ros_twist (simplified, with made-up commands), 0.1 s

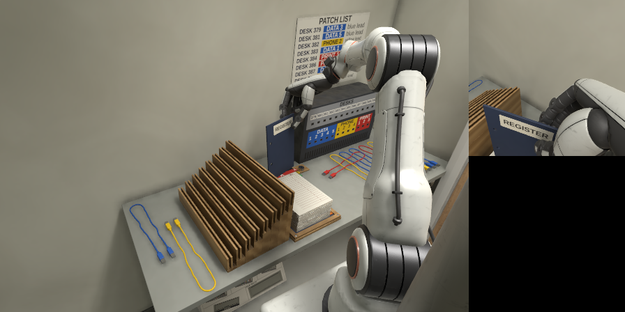R 626 -207 279, -19 42 -89, 95 30 -6, 10, tips 21 50 176, 34 81 178, 8 81 178, -14 59 81, -31 58 74. Base. Camera -100 373 705, 76 -37 -53, -44 -90 -1

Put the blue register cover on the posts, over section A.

twist: {linear: {x: -0.003, y: -0.013, z: -0.073}, angular: {x: 1.09, y: 0.40, z: -0.05}}
gripper: {position: 0.012}
thumb: {thumb_x: 0.002, thumb_y: 0.010, thumb_z: 0.000}
index: {index_x: 0.000, index_y: 0.000, index_z: 0.000}
middle: {middle_x: 0.000, middle_y: 0.000, middle_z: 0.000}
ring: {ring_x: 0.001, ring_y: -0.011, ring_z: 0.034}
little: {little_x: 0.002, little_y: -0.001, little_z: 0.028}
cmd_vel: {linear: {x: 0.000, y: 0.000}, angular: {z: 0.00}}
